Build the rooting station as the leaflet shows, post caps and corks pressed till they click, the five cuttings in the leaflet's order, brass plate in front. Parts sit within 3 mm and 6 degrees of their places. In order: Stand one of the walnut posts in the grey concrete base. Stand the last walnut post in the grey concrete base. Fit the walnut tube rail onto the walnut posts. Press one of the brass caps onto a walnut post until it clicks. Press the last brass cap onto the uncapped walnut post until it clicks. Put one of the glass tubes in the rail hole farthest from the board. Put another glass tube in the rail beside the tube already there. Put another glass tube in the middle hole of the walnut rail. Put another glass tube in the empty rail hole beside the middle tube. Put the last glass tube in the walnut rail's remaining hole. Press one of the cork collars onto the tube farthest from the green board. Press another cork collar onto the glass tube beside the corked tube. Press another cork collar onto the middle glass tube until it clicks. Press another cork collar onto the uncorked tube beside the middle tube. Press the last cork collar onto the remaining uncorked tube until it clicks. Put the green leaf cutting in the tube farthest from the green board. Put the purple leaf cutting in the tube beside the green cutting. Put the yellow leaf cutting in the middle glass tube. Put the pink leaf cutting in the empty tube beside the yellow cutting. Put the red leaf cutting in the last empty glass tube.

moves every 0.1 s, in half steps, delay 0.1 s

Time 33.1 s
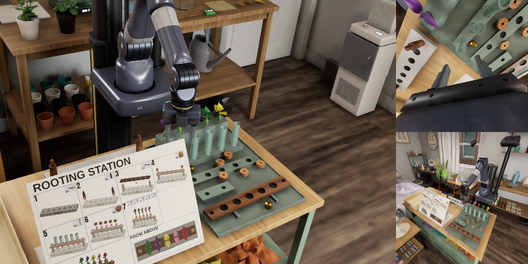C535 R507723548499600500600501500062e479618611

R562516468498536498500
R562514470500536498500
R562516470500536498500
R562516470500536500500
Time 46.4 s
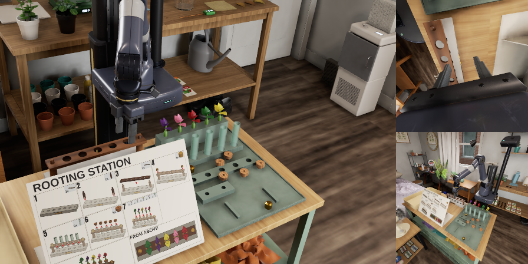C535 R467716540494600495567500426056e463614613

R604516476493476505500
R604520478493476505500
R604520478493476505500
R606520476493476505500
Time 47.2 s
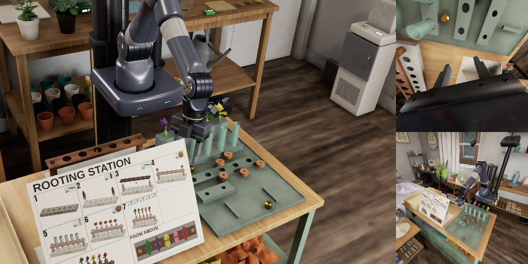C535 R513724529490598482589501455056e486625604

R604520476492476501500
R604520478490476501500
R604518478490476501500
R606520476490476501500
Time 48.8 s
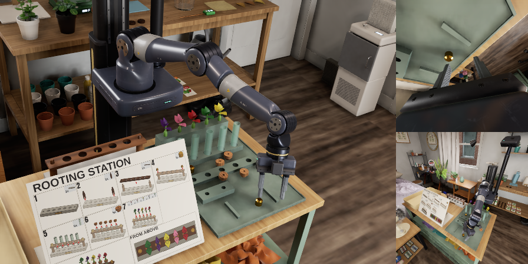C535 R578743514498594465600501495056e521672594

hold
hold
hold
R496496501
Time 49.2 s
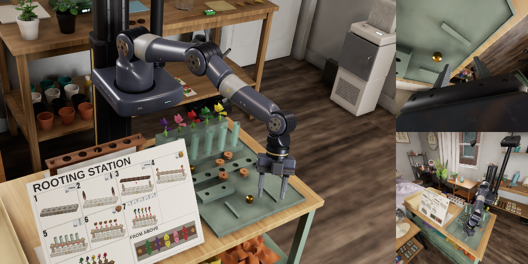C535 R577744514498594465600500495056e521672594

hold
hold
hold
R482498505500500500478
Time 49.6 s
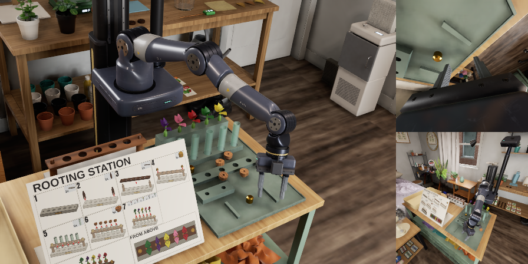C535 R577743514498594465600500495056e520672594

R465498509
R450496516
R442498519
R448504516
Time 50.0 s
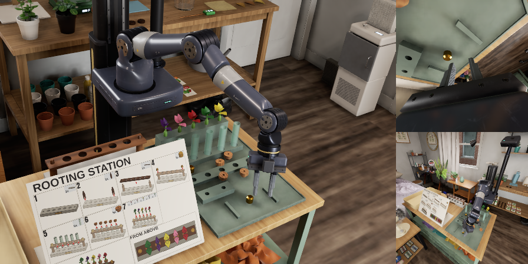C535 R569743517498593465600500495034e517662595

R459512512
R477522508
R490528503498500500500
R496532503
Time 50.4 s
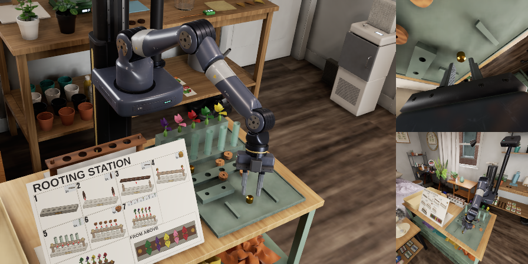C535 R562747519498593464600500496034e513654595

R498524502
R498510500
R498502500
hold
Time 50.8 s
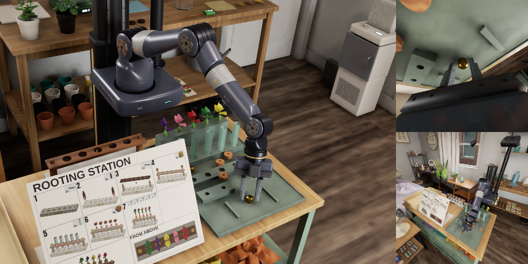C535 R562751519498593464600501496034e514657595

hold
R498498500500500500466
hold
hold
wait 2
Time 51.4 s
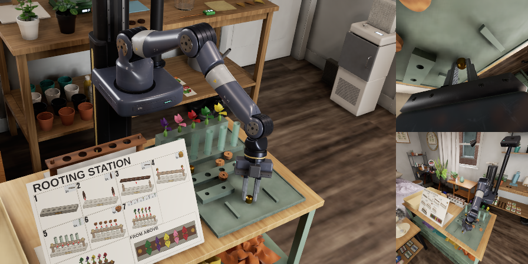C535 R562751519498593464600501496021e514657595

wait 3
R498482500
R498462500
R490440501
R476428502500498500500
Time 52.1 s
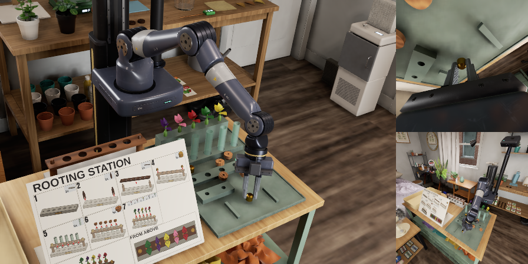C535 R562748519498593464600501496021e514655595

R456428503500496500500
R438434503502494500500
R420446504502490500500
R403456502500488500500
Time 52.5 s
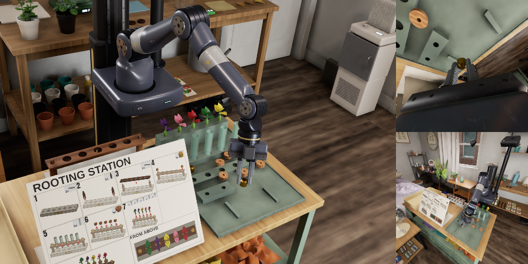C535 R554734519499593464600500498021e506642598

R395466504500488500500
R393474504500488500500
R391482504500486500500
R392486506500486500500
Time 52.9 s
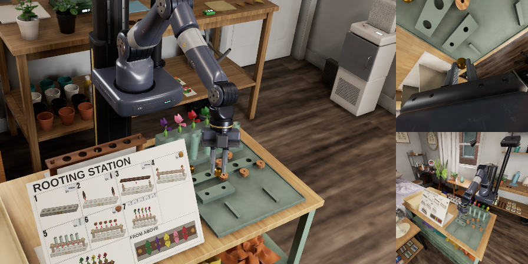C535 R532726520503593464600500508021e493629602

R392488506500486502500
R391490504500486502500
R389490504500486500500
R390490506500486500500
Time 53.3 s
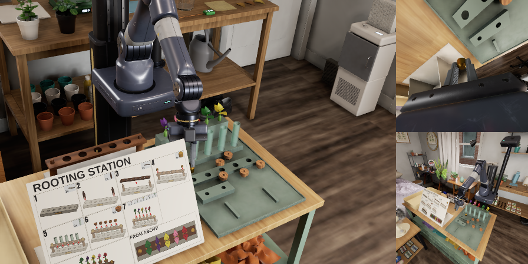C535 R509724521506593465598501519021e479622605

R390490506500486500500
R391490504500486500500
R391490504500486502500
R392490506500486502500
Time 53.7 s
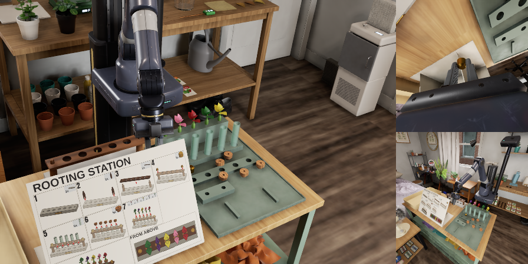C535 R485722522511593466596500529021e467617608

R394490506500486500500
R392492506500486500500
R392492506500486502500
R390490506500486502500
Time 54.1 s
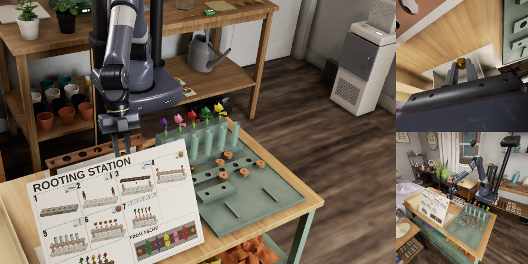C535 R462721523514594468592500539021e457616609

R392492506500486502500
R392494506500486500500
R394496506500488500500
R394496506500490502500
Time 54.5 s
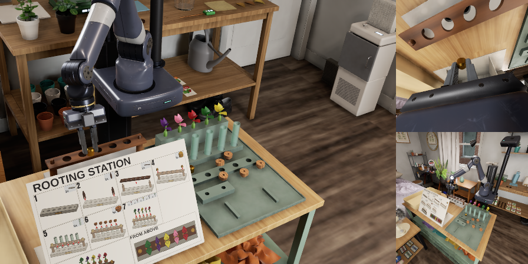C535 R439719524517594470587500549021e446617609

R406500506500492502500
R418506506
R438512503498498500500
R456514503
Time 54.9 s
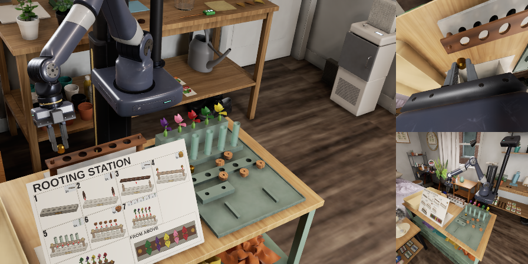C535 R418719525519594471584500554021e436621607

R476520504
R492522501
R500516502
hold
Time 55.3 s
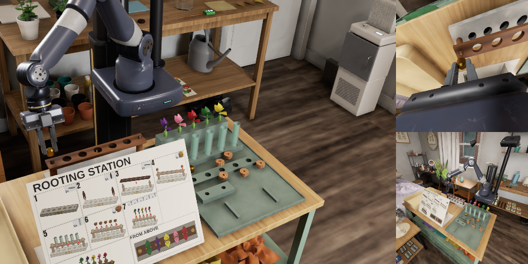C535 R412724526519594470584500555021e432623605

hold
hold
R500498500
hold
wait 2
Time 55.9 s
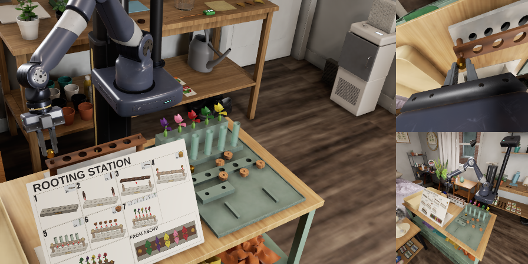C535 R412724526519594471584500554021e432623605

hold
hold
hold
hold
R502500502
R504500501
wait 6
R500500502
R500504502
R502510500502500502500
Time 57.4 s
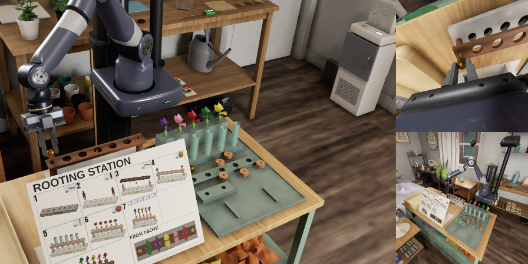C535 R412725526519594470584500554021e432623605

R502510500
R502510500
R502508502
R502510502
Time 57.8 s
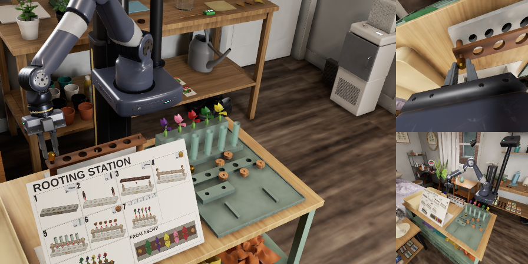C535 R412727525518594471584501554021e432624604

R500510502
R500510502
R500508502
R500508502
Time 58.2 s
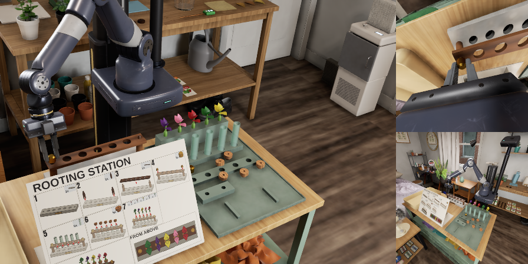C535 R412729525518594472584500555021e432625603

R500510500
R500508500
hold
hold
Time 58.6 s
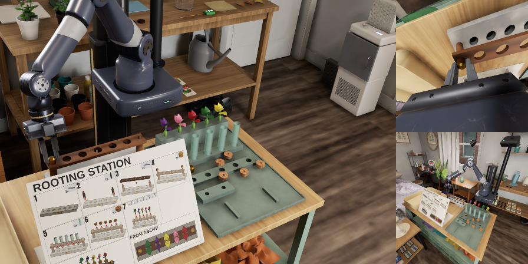C535 R412731525518594471584500555021e431626602

R500500500500500500500
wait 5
R500498502
hold
R500500500500500500515
R500498500500500500513
hold
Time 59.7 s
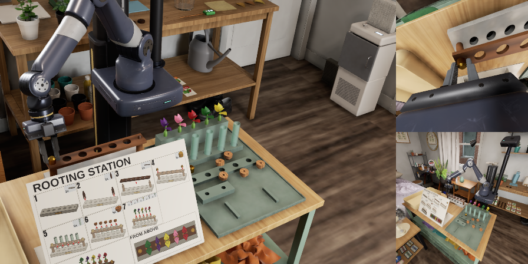C535 R412731525518594471584500555028e431626602

hold
R500496502
R500484502
R502466502
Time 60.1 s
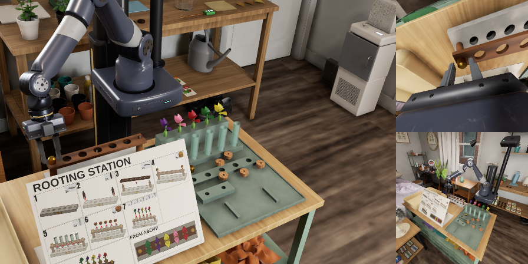C535 R412730525518594471584500555034e431626602

R507438503502500502500
R513418504
R527410506502500502500
R546418511504500501500
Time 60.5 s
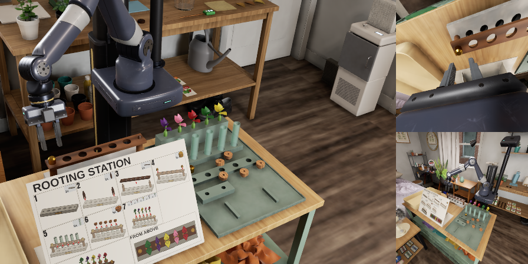C535 R414716526517594472584501554034e434621607

R567430516507500503500
R584446520509500505500
R596462522509500507500
R605476525509500507500
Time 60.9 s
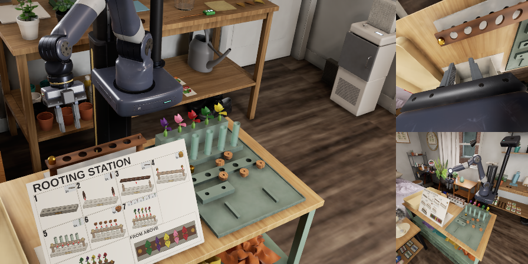C535 R429703529514596477584501554034e444614615

R609486526509500505500
R607496524511500504500
R609502526511500504500
R609504526509500507500
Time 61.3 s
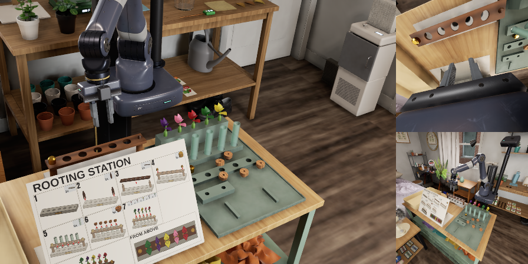C535 R453700535510598484584501554034e454610620

R607506526509500507500
R609506526511500504500
R609508526511500504500
R609512524509500505500
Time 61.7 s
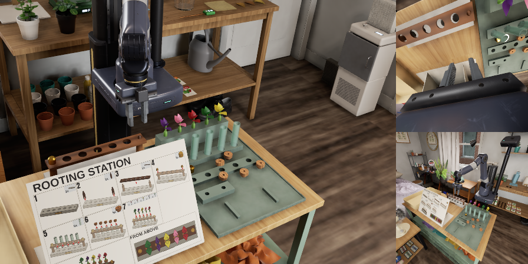C535 R476702540505599491584501554034e462610621

R605520525509500505500
R601530525511500504500
R595546524511500504500
R588560521509500505500
